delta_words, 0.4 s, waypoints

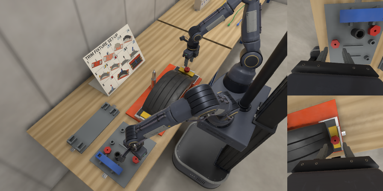R 291 914 948, 0 100 0, 70 0 71, 50. L -45 962 345, 0 100 0, -73 0 68, 48. Base. Camera 1046, -1 80 60, 100 1 0

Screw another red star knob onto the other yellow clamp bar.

R right 1 L left 1 down 22 cw 1 B500500500
